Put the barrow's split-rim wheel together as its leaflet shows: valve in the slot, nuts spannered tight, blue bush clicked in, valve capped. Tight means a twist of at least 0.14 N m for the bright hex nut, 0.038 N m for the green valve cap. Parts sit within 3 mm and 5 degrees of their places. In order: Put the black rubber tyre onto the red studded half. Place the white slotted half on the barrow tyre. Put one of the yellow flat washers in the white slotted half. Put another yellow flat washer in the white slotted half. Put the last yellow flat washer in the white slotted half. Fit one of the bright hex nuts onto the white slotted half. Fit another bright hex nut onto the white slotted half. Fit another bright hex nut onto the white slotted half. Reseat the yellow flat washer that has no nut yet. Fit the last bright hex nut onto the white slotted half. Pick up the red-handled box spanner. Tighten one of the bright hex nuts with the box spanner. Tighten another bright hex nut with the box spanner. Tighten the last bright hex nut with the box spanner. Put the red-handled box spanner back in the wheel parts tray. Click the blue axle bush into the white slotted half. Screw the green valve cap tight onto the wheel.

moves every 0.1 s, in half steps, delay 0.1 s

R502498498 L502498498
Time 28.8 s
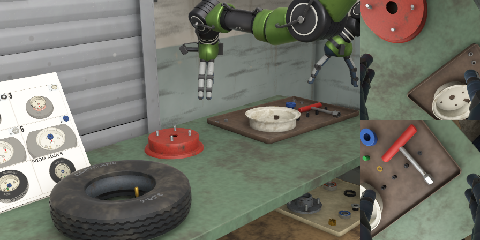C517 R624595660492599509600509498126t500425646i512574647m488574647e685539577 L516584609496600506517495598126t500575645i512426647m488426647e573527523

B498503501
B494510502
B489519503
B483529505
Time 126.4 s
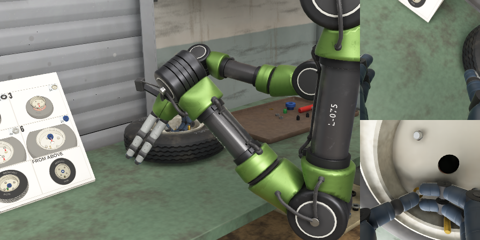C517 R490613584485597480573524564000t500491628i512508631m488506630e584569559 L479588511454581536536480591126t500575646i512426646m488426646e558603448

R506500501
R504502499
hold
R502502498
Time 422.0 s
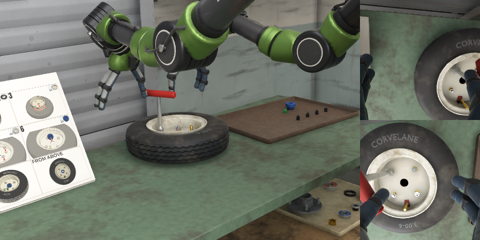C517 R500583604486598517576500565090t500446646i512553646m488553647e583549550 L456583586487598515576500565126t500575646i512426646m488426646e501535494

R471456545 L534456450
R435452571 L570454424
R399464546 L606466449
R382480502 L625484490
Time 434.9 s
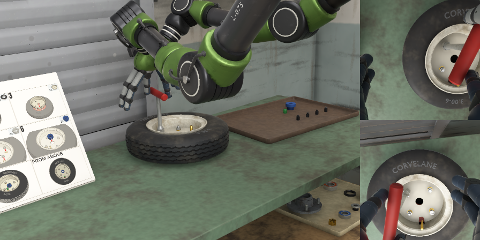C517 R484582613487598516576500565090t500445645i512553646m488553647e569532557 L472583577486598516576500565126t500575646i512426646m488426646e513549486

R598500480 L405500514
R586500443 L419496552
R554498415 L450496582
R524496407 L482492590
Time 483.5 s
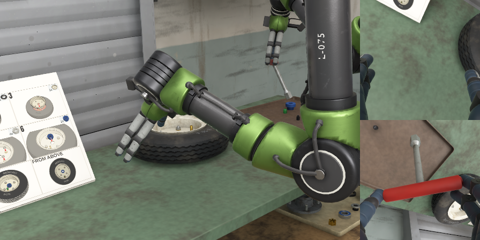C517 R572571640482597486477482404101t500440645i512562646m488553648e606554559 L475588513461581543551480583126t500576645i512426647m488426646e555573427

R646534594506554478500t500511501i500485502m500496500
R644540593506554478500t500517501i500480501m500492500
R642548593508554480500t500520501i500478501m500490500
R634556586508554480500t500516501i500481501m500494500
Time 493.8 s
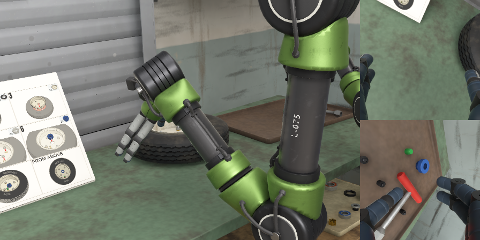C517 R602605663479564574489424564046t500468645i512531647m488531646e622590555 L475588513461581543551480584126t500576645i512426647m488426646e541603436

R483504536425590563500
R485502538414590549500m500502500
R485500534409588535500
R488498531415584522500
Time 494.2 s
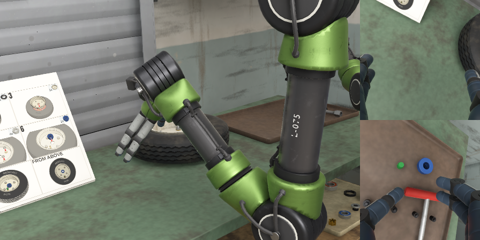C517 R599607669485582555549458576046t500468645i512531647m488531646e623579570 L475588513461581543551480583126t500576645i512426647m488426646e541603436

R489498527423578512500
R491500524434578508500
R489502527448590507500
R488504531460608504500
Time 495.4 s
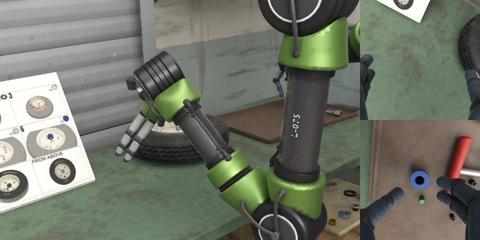C517 R593610685500600499583500444047t500467645i512532646m488532646e619553589 L475588513461581543551480584126t500576645i512426647m488426646e541603436

hold
R499500496
R499514496500500500500
R501528496
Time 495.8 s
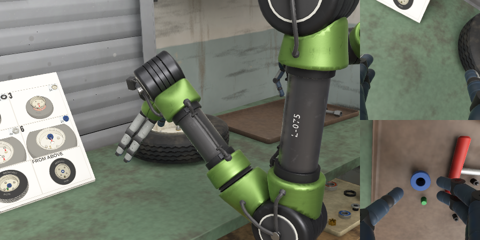C517 R594610685500600500582500442047t500467645i512532646m488532646e619554589 L475588513461581543551480584126t500576645i512426647m488426646e541603436

R502538498
R502538498
R502530498
R501520496
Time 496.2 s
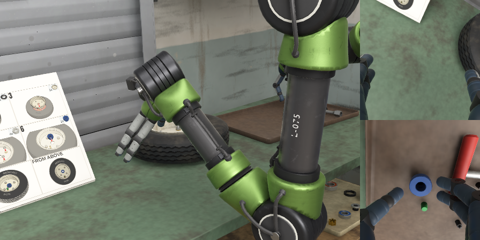C517 R594616685500600499582500442047t500467645i512532646m488532646e619553589 L475588513461581543551480584126t500576645i512426647m488426646e541603436

R499510496
hold
R499500496
hold
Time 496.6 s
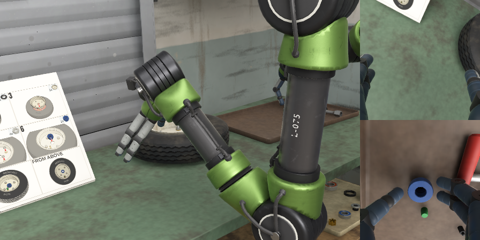C517 R594619685500600500582500442047t500467645i512532646m488532646e619553589 L475588513461581543551480584126t500576645i512426647m488426646e541603436

hold
Rt500508500i500492500m500492500
Rt500511500i500488500m500488500
Rt500511500i500488500
Rt500503499i500497499m500497499
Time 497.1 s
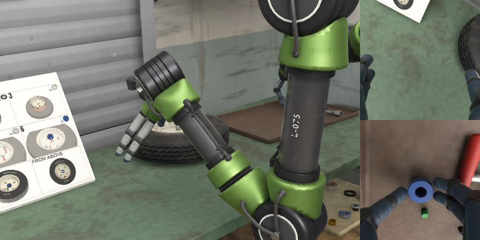C517 R594619685500600500582500442032t500475645i512524647m488524646e619553589 L475588513461581543551480584126t500576645i512426647m488426646e541603436

Rt500514496i500490497m500490497
Rt500526488i500480492m500481492
Rt500533483i500474489m500474490
Rt500530484i500473489
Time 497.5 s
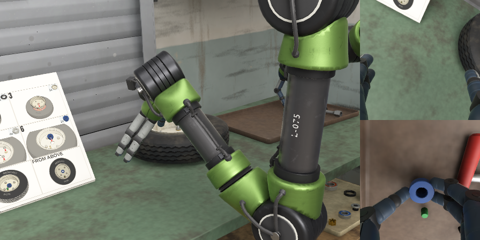C517 R594619685500600500582500442026t500479644i512522646m488522646e619553589 L475588513461581543551480584126t500576645i512426647m488426646e541603436

R501490496t500530485i500472488m500473489
R501478496t500529486
R496464493500498500500
R487448486500494500500
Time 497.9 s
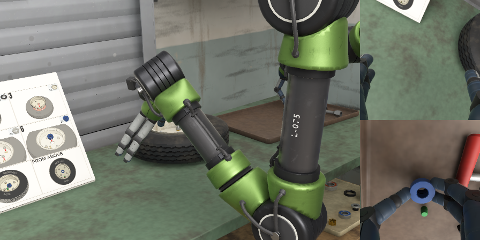C517 R594617685500600500582500442025t500480643i512523646m488522646e619553589 L475588513461581543551480584126t500576645i512426647m488426646e541603436

R467438468500484500500
R440430445500474500500
R414428422500464500500
R394434404500460500500
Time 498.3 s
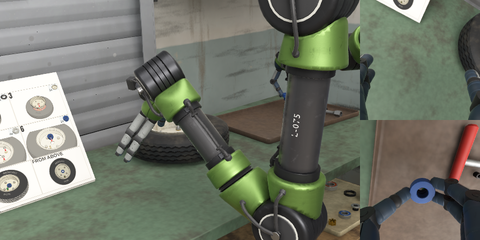C517 R588608680500600500587500450025t500480643i512523646m488522646e617558587 L475588513461581543551480584126t500576645i512426647m488426646e541603436

R384442393500456500500
R376452387500454500500
R374458385498454500500
R374464385498454500500
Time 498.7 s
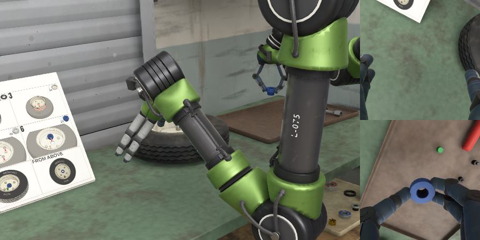C517 R570599664500600501596501472025t500480643i512523646m488522646e610566579 L475588513461581543551480584126t500576645i512426647m488426646e541603436

R374468385498454498500
R372474384498454500500
R370478384500454500500
R372482384500454500500
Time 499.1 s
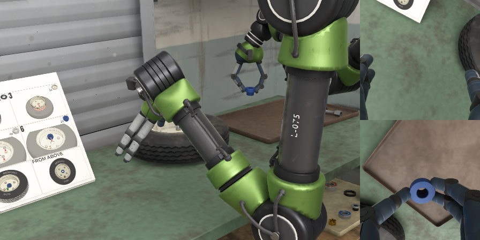C517 R549594646500600501600500497025t500480643i512523646m488522646e601570573 L475588513461581543551480584126t500576645i512426647m488426646e541603436

R372486384498454500500
R372490386498454500500
R372494386498454500500
R372498386500454500500
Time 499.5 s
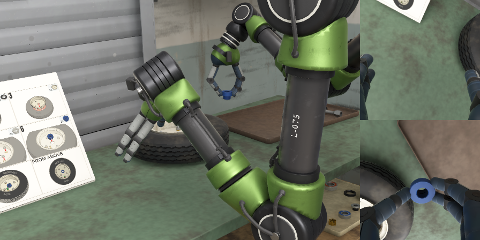C517 R529592628500600500598500522025t500480643i512523646m488522646e591571566 L475588513461581543551480584126t500576645i512426647m488426646e541603436

R372504386500454500500
R374510385500454500500
R377522389498456500500
R382534394498456502500
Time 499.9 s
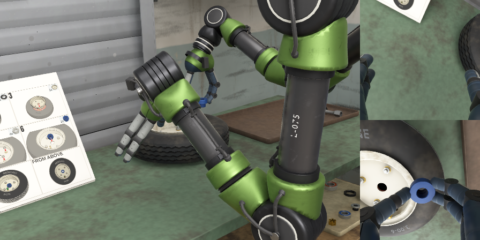C517 R508594610501600501589499546025t500480643i512523646m488522646e580570560 L475588513461581543551480584126t500576645i512426647m488426646e541603436

R402548410498462502500
R429556433500470502500t500528487i500471488m500472488
R459548460500480502500
R483532479
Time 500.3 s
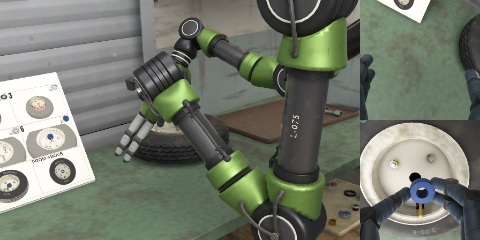C517 R493601596500600500578499563025t500480643i512522646m488522646e572567554 L475588513461581543551480584126t500576645i512426647m488426646e542603436

hold
hold
hold
R502498500
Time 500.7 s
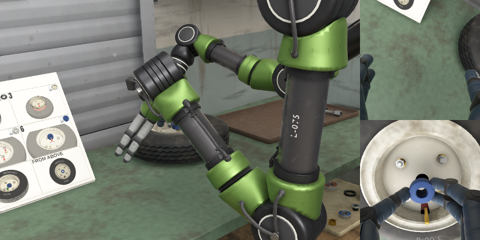C517 R491604595500600500576500565025t500480644i512522646m488521646e571567553 L475588513461581543551480583126t500576645i512426647m488426646e542603436

hold
hold
R502498502
R504498501
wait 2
R502498500
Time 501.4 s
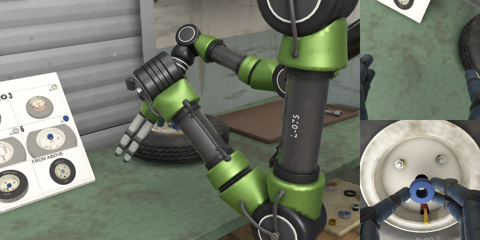C517 R491604595500600500576500565025t500480644i512522646m488521646e571567553 L475588513461581543551480583126t500576645i512426647m488426646e541603436

R502498500
hold
R502500500
R502510500
R502522500
R502526500
R502524500
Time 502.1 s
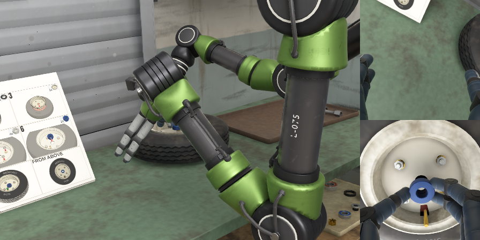C517 R491606595500600500576500565025t500480644i512522646m488521646e571567553 L475588513461581543551480583126t500576645i512426647m488426646e542603436

R502518500
R502514498
R502512498
R502510498
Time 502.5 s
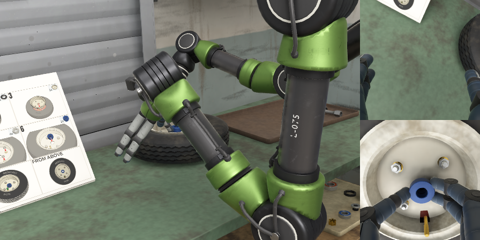C517 R491609595500600500576500565025t500480644i512522646m488521646e571568553 L475588513461581543551480583126t500576645i512426647m488426646e542603436

hold
R502508500
hold
hold
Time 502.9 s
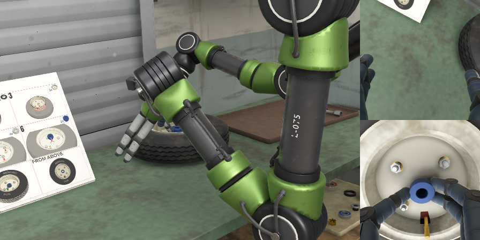C517 R491610595500600500576500565025t500480643i512522646m488521646e571568553 L475588513461581543551480583126t500576645i512426647m488426646e542603436

R502502500
R502500500
R500500502
R499500504
R498502502
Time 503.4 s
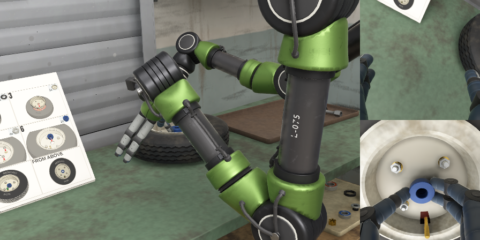C517 R491610595500600500576500565025t500480644i512522646m488521646e571568553 L475588513461581543551480583126t500576645i512426647m488426646e541603436

R498502498
R497502496
R499502494
R501502494
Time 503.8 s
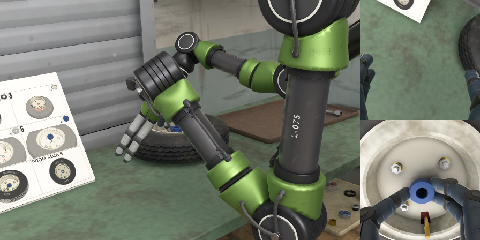C517 R491610595500600500576500565025t500480644i512522646m488521646e571567553 L475588513461581543551480583126t500576645i512426647m488426646e541603436

R505502493
R507502494
R509502496
R510502500
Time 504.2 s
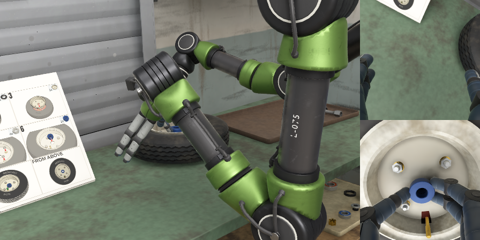C517 R491610595500600501576500565025t500480644i512522646m488521646e571568553 L475588513461581543551480583126t500576645i512426647m488426646e541603436

R509502502
hold
R503500505
R501498504
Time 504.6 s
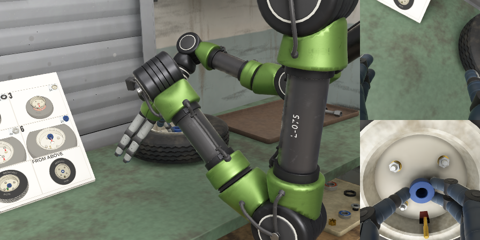C517 R492610595500600500576500565025t500479644i512522646m488521646e572568553 L475588513461581543551480584126t500576645i512426647m488426646e541603436

R499498504
R496498503
R496498503
R496498499
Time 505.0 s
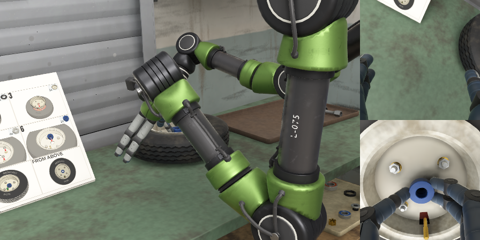C517 R492610596500600500576500565025t500479644i512522646m488521646e571568553 L475588513461581543551480583126t500576645i512426647m488426646e541603436

hold
R499500496
R502500498
R502502498
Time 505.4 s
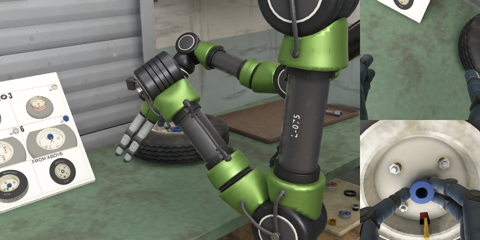C517 R491610596500600500576500565025t500479644i512522646m488521646e571567553 L475588513461581543551480583126t500576645i512426647m488426646e541603436

R502502500
R502502500
hold
hold
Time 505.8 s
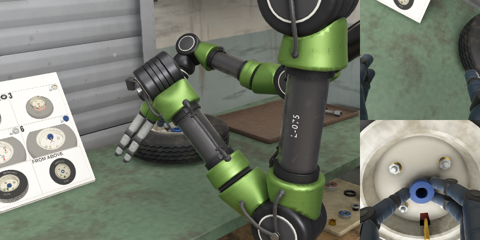C517 R491611595500600500576500565025t500479644i512522646m488521646e572568553 L475588513461581543551480583126t500576645i512426647m488426646e541603436

hold
R502502500t500515495i500485495m500486495
R502504500t500499500i500499500m500499500
Rt500499500i500501500m500501500
R502500500t500498500i500503500m500503500
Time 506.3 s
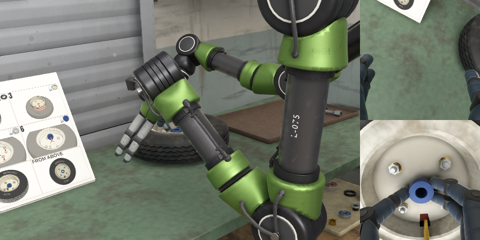C517 R492611595500600500576500565028t500477644i512522646m488522646e572568553 L475588513461581543551480583126t500576645i512426647m488426646e541603436

R502494500t500498500i500504500m500504500
R502486500t500497500i500504500m500504500
R502480498
R502476498t500498500i500502500m500503500
